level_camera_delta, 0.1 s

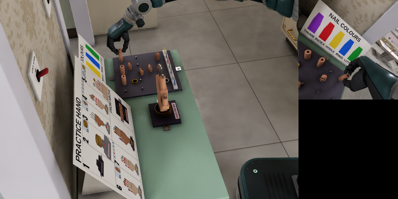R -172 850 1192, -1 100 0, -99 -1 -15, 14, tips 15 32 125, 24 60 126, 6 62 125, -10 40 66, -22 40 59. Base. Camera 905, -4 69 72, 100 6 0

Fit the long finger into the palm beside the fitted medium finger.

R500500500500500500491t500505500i500494500m500495500r500500500l500500499 B500500500
